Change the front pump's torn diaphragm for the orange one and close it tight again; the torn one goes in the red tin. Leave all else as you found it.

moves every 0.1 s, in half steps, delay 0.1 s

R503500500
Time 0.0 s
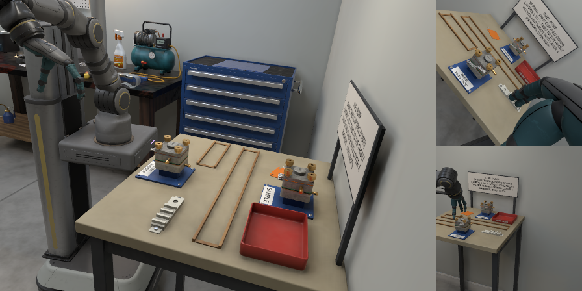C523 R413551422500600500599500485081t513490603i518589604m503590605e400525497

B499496498
B496486494
R500500497 B491471487
B486458481
B483448477
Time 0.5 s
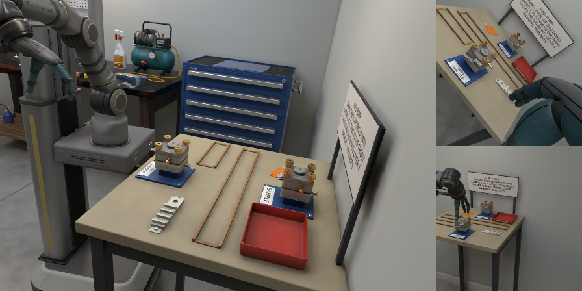C523 R408550415500600500599500483081t513490603i518589604m503590605e397525492

B481442475
B480440474
B481443474
B483450477
B487460482
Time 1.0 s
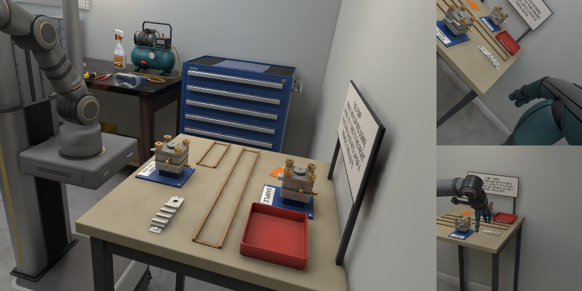C523 R385551389500600500597500475081t513490603i518589604m503590605e380525465

B491472488
B496487494
hold
hold
hold
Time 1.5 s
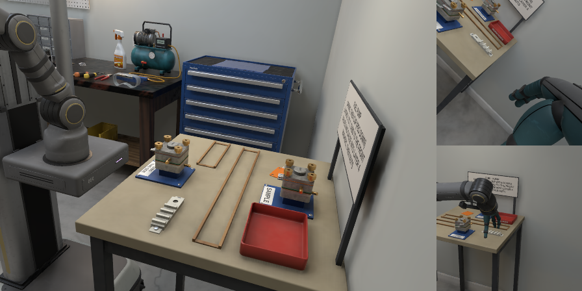C523 R374550379500600500596500471081t513490603i518589604m503590605e372525454

hold
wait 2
Rt503501501i500502499
Rt526517502i501508496m500506499
Rt547543492i503521488m500515496
Rt548567476i504528481m500530488
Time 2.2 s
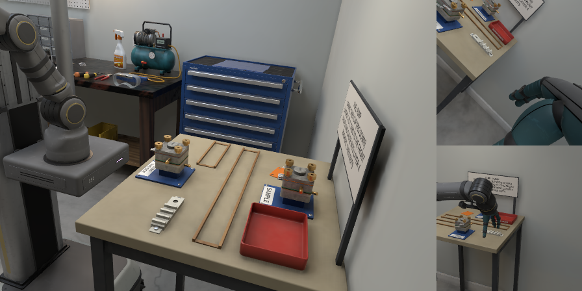C523 R374551378500600500596500471081t518492604i518589604m503590605e372525454

Rt521578461i504526480m500529486
Rt492564464i502514488m500524485
hold
Rt488513494i500502498m500503497
Rt495497505i495485513m500483511
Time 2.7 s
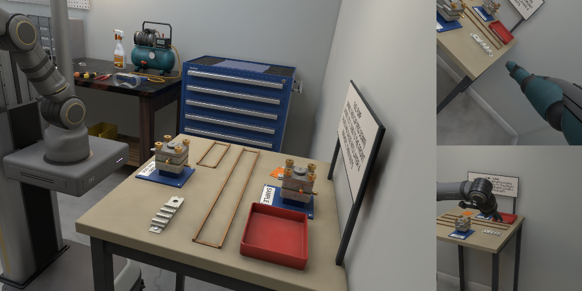C523 R374551378500600500596500471027t553584564i522619584m503628588e372525454

Rt494483511i492457523m500442516
Rt484472510i493433521m501416489
Rt474463502i497435509m502428466
Rt474467496
Rt481476494i501481497
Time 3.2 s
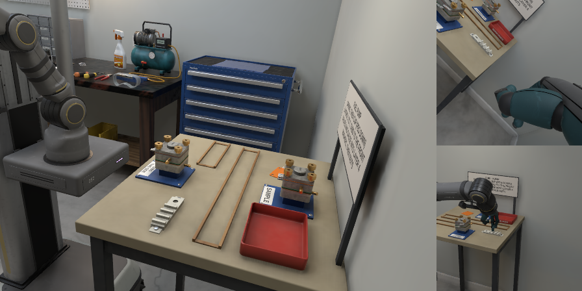C523 R374551378500600500596500471000t533556574i514552607m504541578e372525454

Rt491489496m500498493
Rt496496498i500497499m500499495
R513502507500504500500t499499499m500500496
R534506521500512500500t499499499
R564512538500522500500t499499498
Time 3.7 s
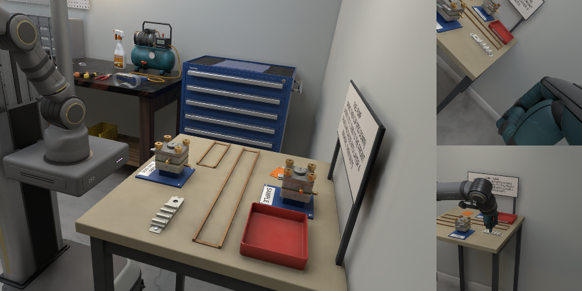C523 R375551379500600500596500471000t519538569i514540605m505536563e372525455

R595518559500532500500t499499498
R614524573500538500500
R626528582500542500500
R628530585500546500500
R631530585500546500500
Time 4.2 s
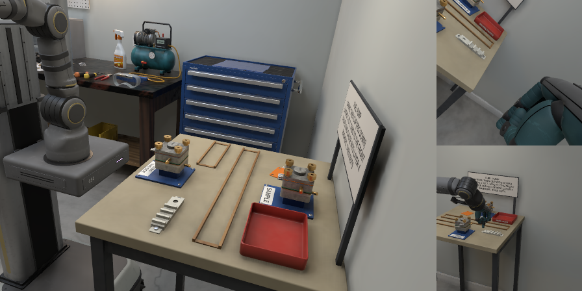C523 R394555391500600500586500450000t518537567i514540605m505537562e383518474

R631530585500546500500e564518633
R631530585500546500500e561528624
R630530583501546501500e560540617
R630530583500546500500e557548609
R630530583501546499500e557556600
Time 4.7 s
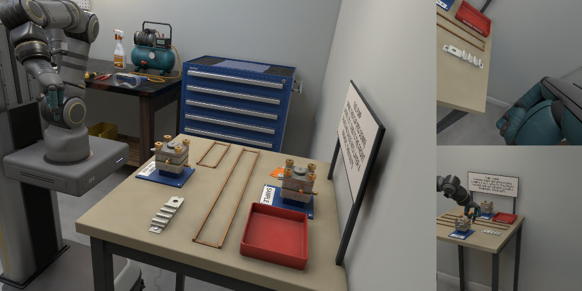C523 R419560407500600500566500425000t518537567i514540605m505537562e396520501

R630528583501546499500e559564593
R630528583501546499500e562570582
R630530583500546500500e564576572
R628530582500546500500e564580561
R628530582501544499500e564582549
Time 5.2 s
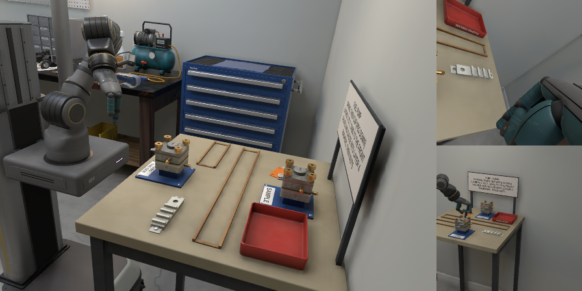C523 R445566424499600500540500408000t518537567i514540605m505537562e408533519

R621528575501542499500
R603526564501536499500
R578520547501528499500
R546512528
hold
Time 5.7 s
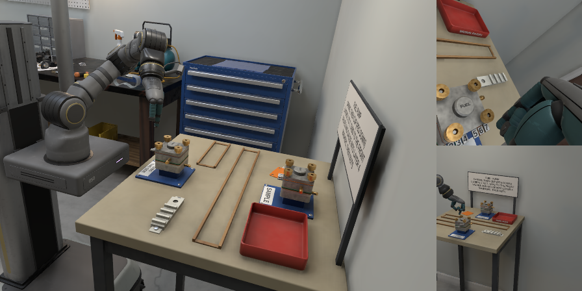C523 R466571437499600500516500401000t518537567i514540605m505537562e419547526

hold
R501500499500500500500
hold
R501500499500496500500
R514500500500468500500
R531502503500434500500e456448486
R545502507500404500500e437420469
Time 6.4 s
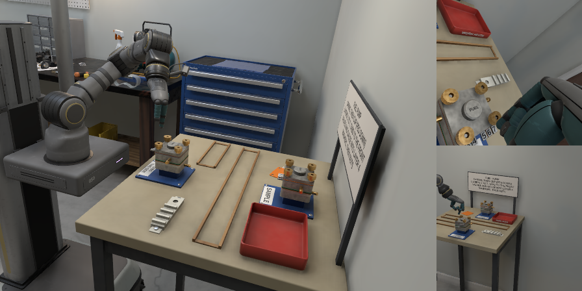C523 R468571438500600500517500402000t518537567i514540605m505537562e420548526

R552504508500388500500e429404446
R555504508500382500500e428396419
R554504507500386497500e436402398
R540502504500414497500e454428411
R524500502
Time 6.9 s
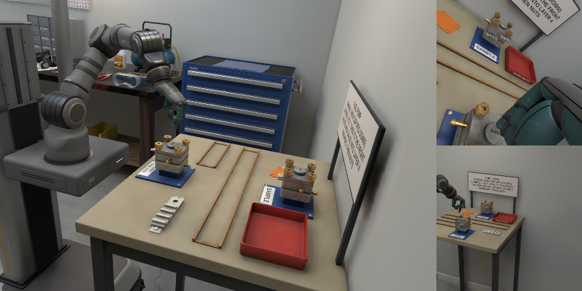C523 R477572440499600500577501437000t518537567i514540605m505537562e407530515

hold
hold
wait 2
R500500497
R497502497
R473508492
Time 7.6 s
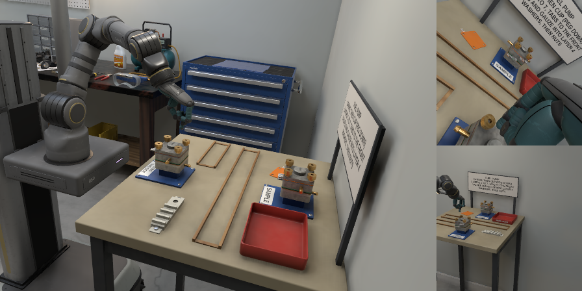C523 R480572441500600500589500455000t518537567i514540605m505537562e404525508

R446518490500498500500
R434534489
R439550489
R461548493
R480536497
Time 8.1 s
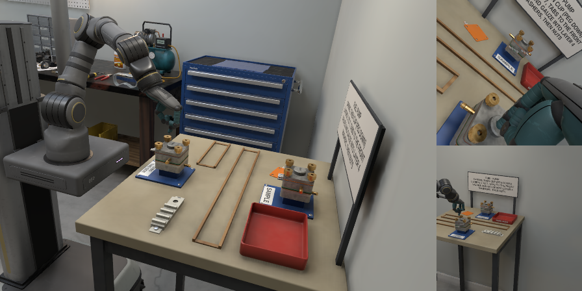C523 R472576439501600500590499456000t518537567i514540605m505537562e399525510

R507520502e507502499
R530508505
R531504518
R522500532
R501500541
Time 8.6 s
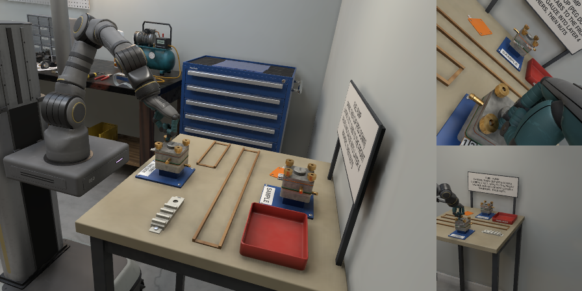C523 R472581440500600500590500456000t518537567i514540605m505537562e400525510

R485500545i500500501
R471500533i501495498
R464500515
R468500487
R478498463i500494498
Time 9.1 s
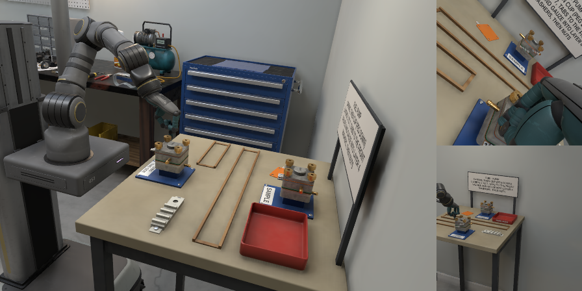C523 R471581447500600500590499456000t518537567i514544606m505537562e396528516

R500498453e516484465
R518498455i499503501
R532500467i499505502
R539500485
R532500511
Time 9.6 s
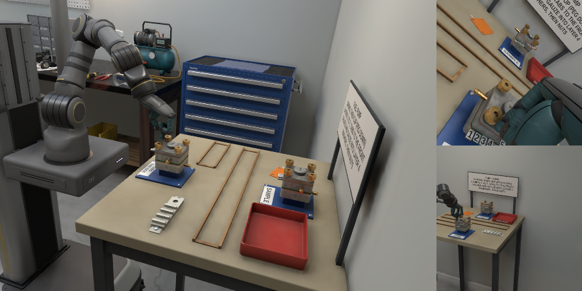C523 R469581440500600500590500456000t518536568i515536603m505537562e398525511

R519500532i499503501
R498498541i500501500
R482500545i500499500
R470498532i500497499
R464500515i501492498
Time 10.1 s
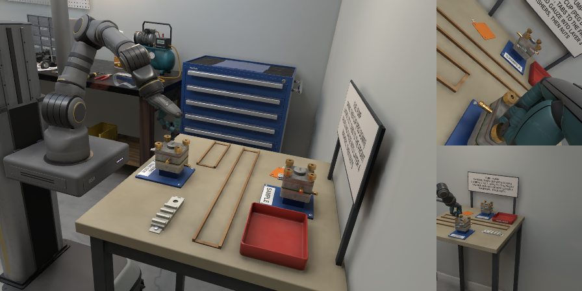C523 R473581445500600500590499455000t518537567i513547607m505537562e398526513

R469500485i502490497e494502506
R480500461i502489497
R497498448
R517498451i500499500
R532498467i499500500
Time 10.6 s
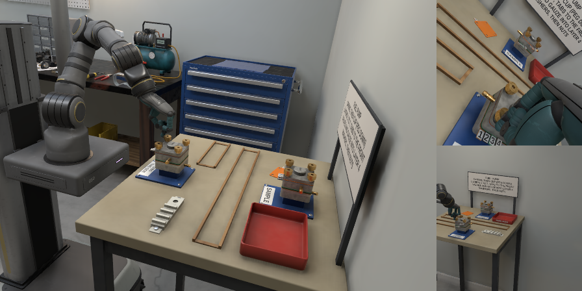C523 R468581443500600500590500456000t518537567i516536603m505537562e396526514

R537498484i499502501
R531500509i499503501
R519500532i499503501
R500500544i499502501
R483502549i499501500e483522549
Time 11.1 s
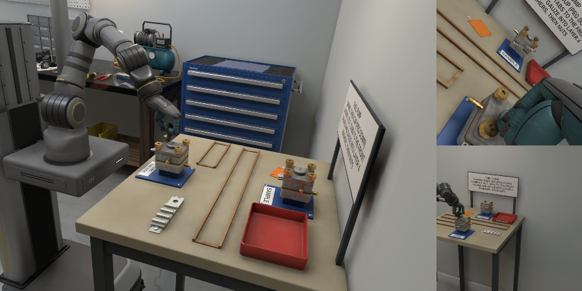C523 R473581440500600500590500455000t518537568i515539604m505537562e399524509

R468502536i500499500
R463502516i500497499
R468500487
R478500463i500493498
R494498448i500493498
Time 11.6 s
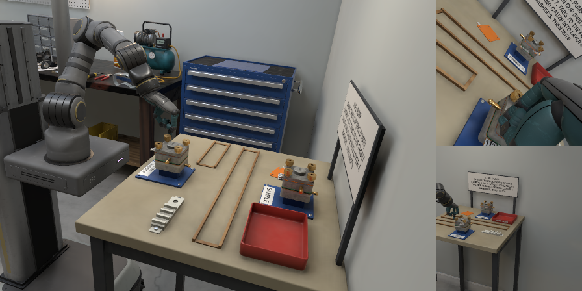C523 R470581448500600500590499456000t518537567i514545606m505537562e395527516

R515498449i500499499
R530500465i500499500
R537500484
R531500509i498507503e513502499
R521500530
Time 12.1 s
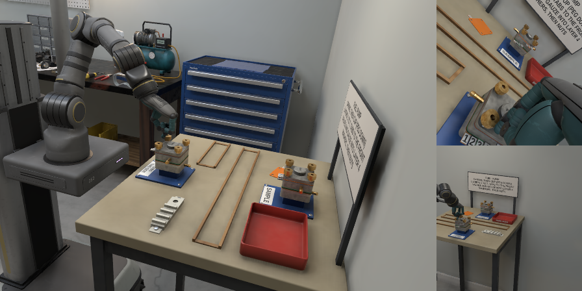C523 R471581439500600500590500456000t518537567i516532601m505537562e398524509

R503500547i498506502
R485500548i499502501
R470500535i500498499
R464502515i501494498
R469502488i501492498
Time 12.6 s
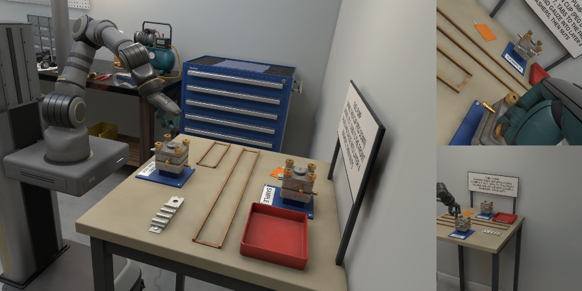C523 R472580445500600500590499456000t518537567i513549607m505537562e396527515

R478500463i500493498
R497498450i500498499
R517498451i500499500e521482455
R530498465i499503501e523486461
R537498481
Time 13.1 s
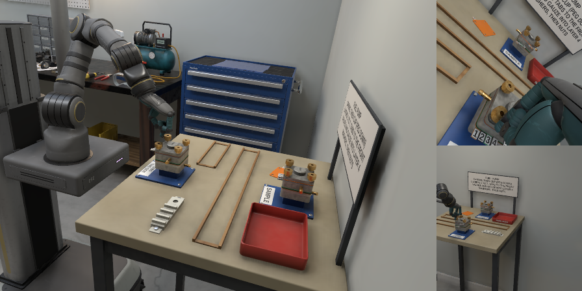C523 R468581443500600500590500456000t518536568i515535603m505537562e396525512

R533500496
Ri499506502
Ri499504501
Ri499502501
Ri500499500
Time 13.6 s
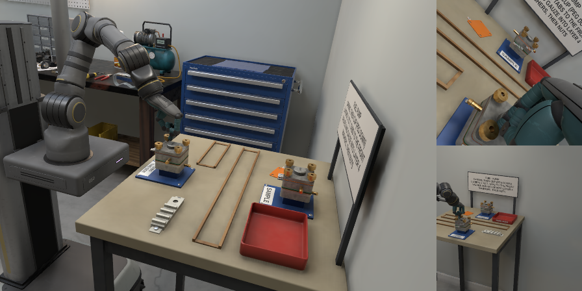C523 R473580440500600500590500456000t518537567i514540604m505537562e399524508

hold
Ri500499500
hold
R500500497
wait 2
R501500513
R499500528
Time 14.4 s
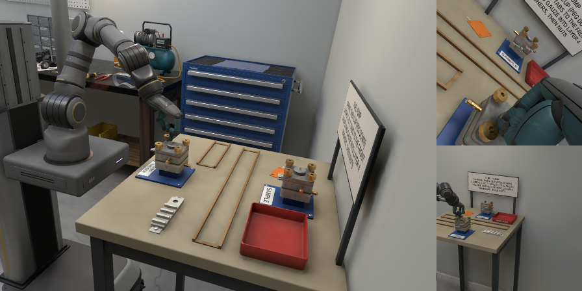C523 R473580440500600500590500456000t518537567i514540605m505537562e399524508

R491500542
R479500542
R470500532i501496499
R464500512i501495499
R468500484i501494498
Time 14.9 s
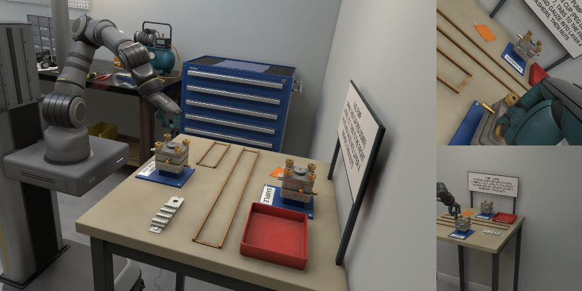C523 R472580446501600500590499456000t518537567i514547607m505537562e396526514

R480500461i500493498e506492480
R500500448i500494498e518484464
R518500449
R533500468i500499500
R537500487
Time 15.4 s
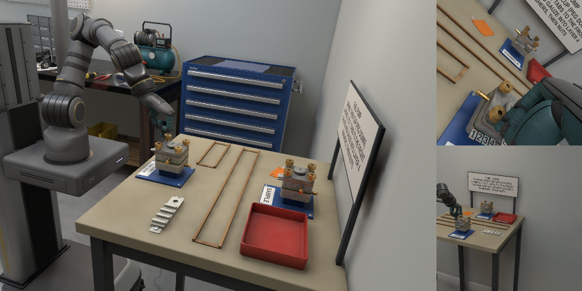C523 R468580442500600500590500456000t518537567i515535603m505537562e396525511

R528500512i500501500
R518498530i499502501
R513482534
R516468523
R530468488i500498499
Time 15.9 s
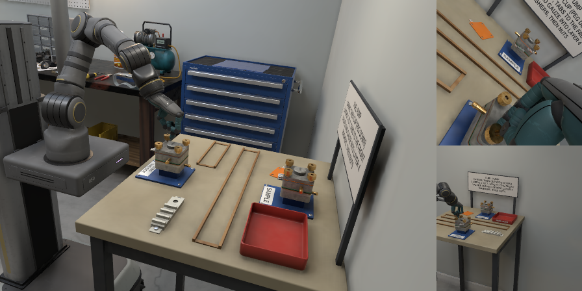C523 R474580443500600500590500456000t518537567i514541605m505537562e398524510

R542482454e532486447
R545508440
R537528446500500500500
R523532467i500501501
R516526485
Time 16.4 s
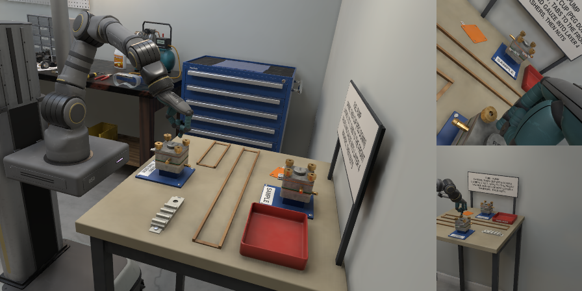C523 R480577438500600500590500455000t518537567i515539604m505537562e402522502

R523516498
R531508506
R529502519
R518500533
R499498542
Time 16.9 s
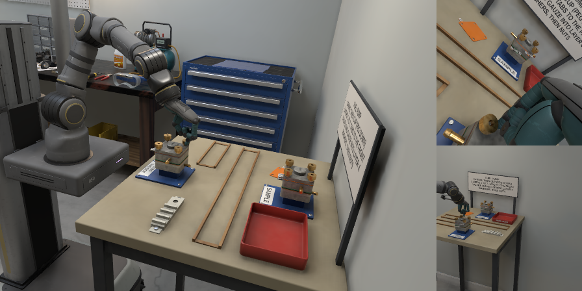C523 R485581436500600500590500456000t518537567i515540605m505537562e405522499

R482498545
R470500532i500497499
R463500513i501492498
R469500485i501489497
R480500461i501488496
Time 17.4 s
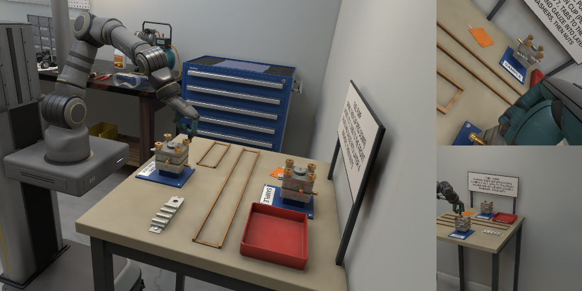C523 R484581443500600499590500456000t518537567i514549607m505537562e401523505

R496500443i501489497
R515498447
R530500468i500499500
R536498488i499502501
R529500513i499504502
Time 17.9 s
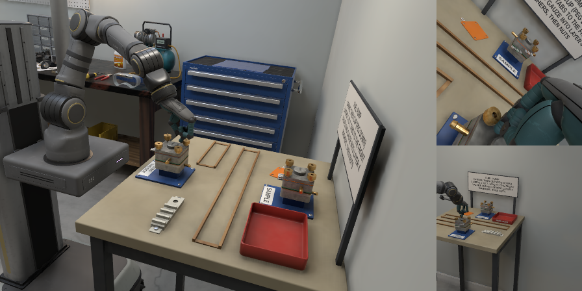C523 R483581436500600500590500456000t518537567i516532601m505537562e402521498

R518500533i499506502
R499500545i499504501e488506537
R482500548e478506543
R467502535e474504539
R460502513
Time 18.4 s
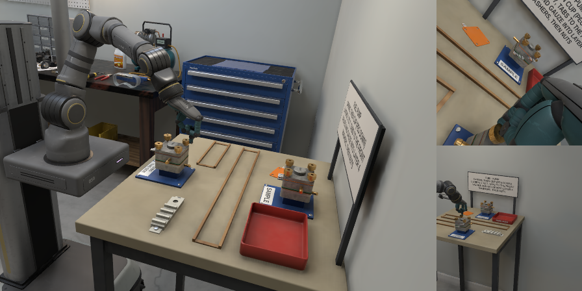C523 R486581440500600499590500456000t518537567i514545606m505537562e403522501

R465500484i500495499
R478500460i500497499
R502500453
R521500455i499502501
R532500470i499503501
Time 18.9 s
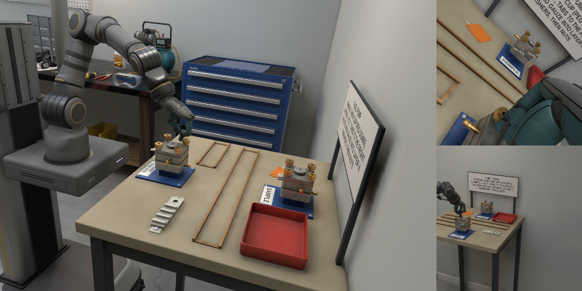C523 R481581439500600500590500456000t518537567i515535603m505537562e400521501

R536500488
R529500513i499506502
R515500533i499506502
R498498544
R482500545i499503501
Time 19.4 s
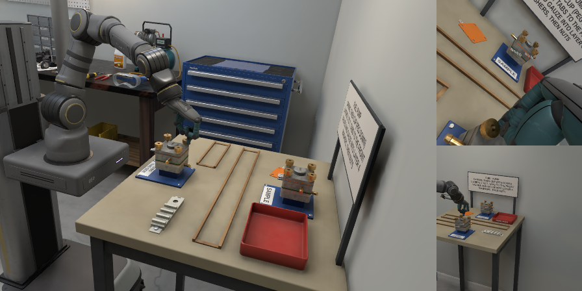C523 R486581437500600500590500455000t518537567i514540605m505537562e403521497

R470500532
R464500512i500497499
R468500487i500494499
R478502463i501492498
R493502443i500491498
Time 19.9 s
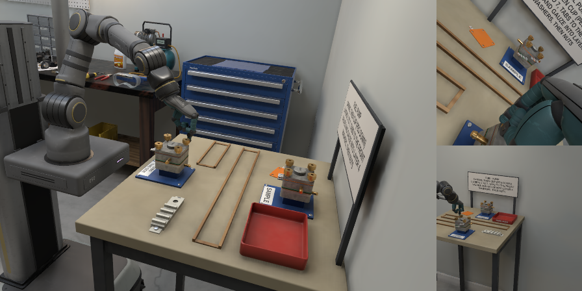C523 R483581444500600500590499456000t518537567i514551607m505537562e399521502

R504502438i500487497
R515500455i500483496e522498462
R529498486i502487496
R527498499500500500500i501496499
Ri500501500
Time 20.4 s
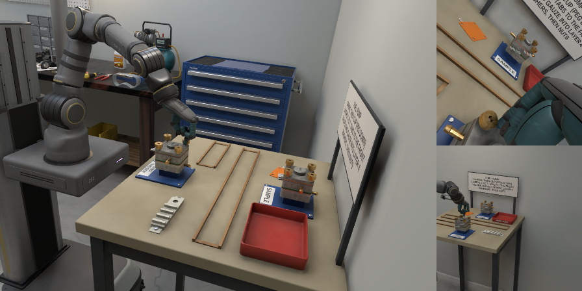C523 R484581435500600500590500456000t518537567i515539604m505537562e401520495

hold
hold
R501500499i500499500
hold
Ri500499500
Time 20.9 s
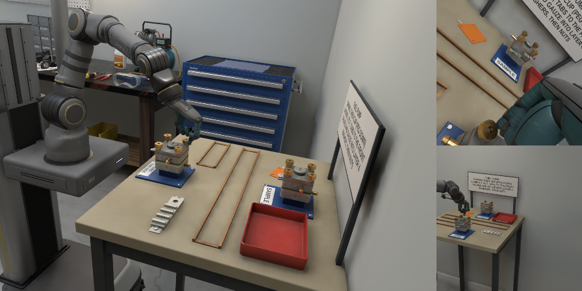C523 R486581436500600500590500456000t518537567i515540604m505537562e402521494

Ri500501500
R501500507
R500500523
R495500535
R485500545i500501500
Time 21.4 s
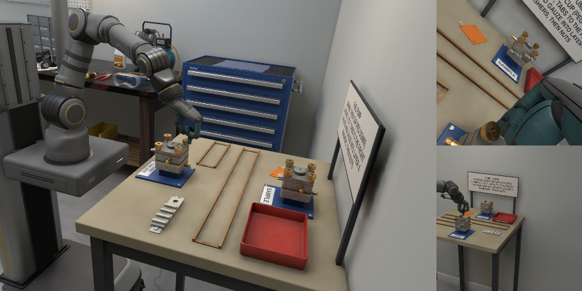C523 R486581437500600500590500456000t518537567i515540604m505537562e402521495

R474502539i500499500
R463502525
R465500498i500494498
R472500471
R491500453i500496499
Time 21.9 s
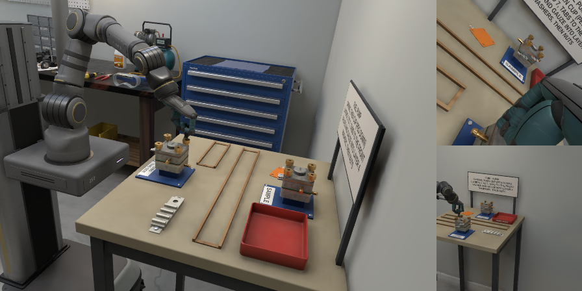C523 R482581443500600500590500456000t518537567i515540604m505537562e398521501

R511500448i500498499
R526500458
R536498477i499503501
R534498501i499506503
R524498525i499506503
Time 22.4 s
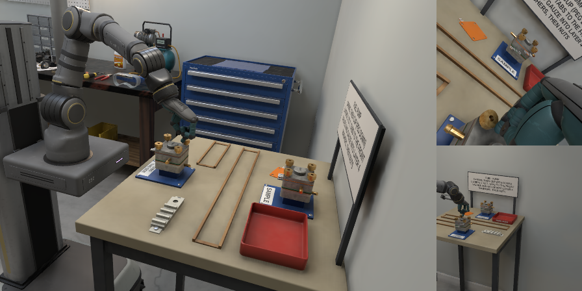C523 R484581435500600500590500456000t518537567i516533602m505537562e399519493

R508500540i499505502
R490502548i499504501
R475502540i499501500
R464502526
R463500499
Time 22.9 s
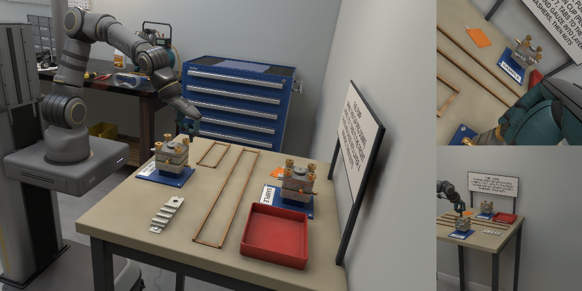C523 R485580442500600500590500456000t518537567i513547606m505537562e399520497

R471500472i500495499
R486500450i501495499
R510500446
R526500458i499502501
R536500474i499506502
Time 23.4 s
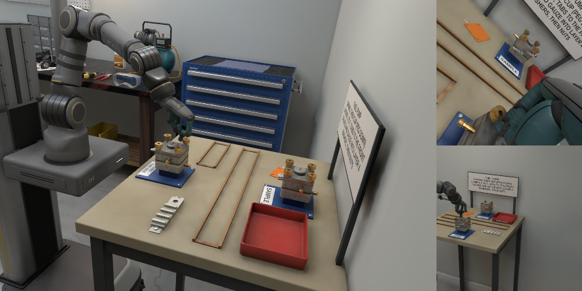C523 R481581437500600500590500456000t518537568i516535603m505537562e396519495

R534500501
R524498525i499504501
R506498538i500501501
R488500545i500501501
R475500538i500499500
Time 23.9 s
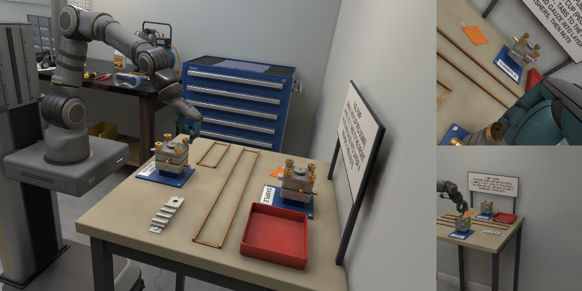C523 R486580439500600500590500456000t518537567i514545606m505537562e398519491

R466500522
R465500498i501493498
R472500471i501492498
R485500453i501488497
R501502441i500486496
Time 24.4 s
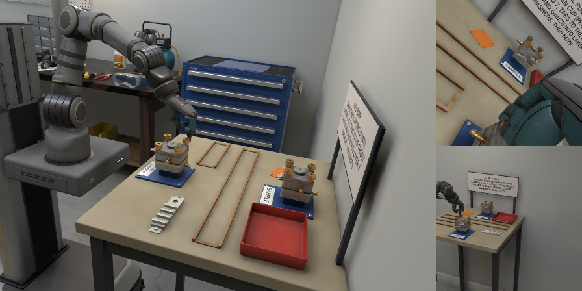C523 R483580443501600500590499457000t518537567i515552608m505537562e395519496

R511502442i499485496e511494439
R517500451i499484495e514496451
R521498493e512500478
R522498526i500497499e506500503
R506500538i500501500
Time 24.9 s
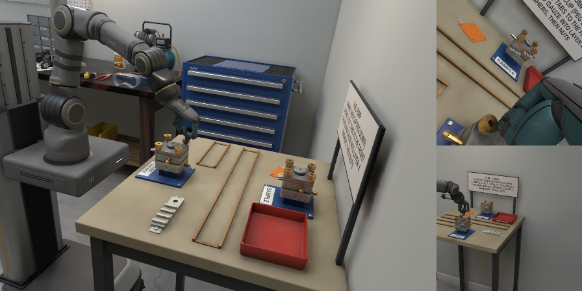C523 R485580436500600500590500456000t518537567i515537603m505537562e396518487

R490500548i500501500
R474500542i500499500
R463502525i501495499
R462500498
R474498470i500495498
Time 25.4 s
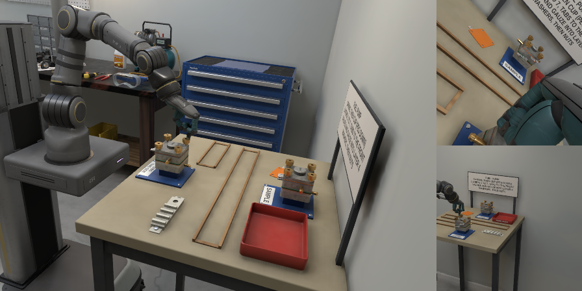C523 R483581443500600500590500456000t518537567i515542605m505537562e395519494

R485498461i500497499
Ri500498499
R499500484
Ri499502501
Ri499503501
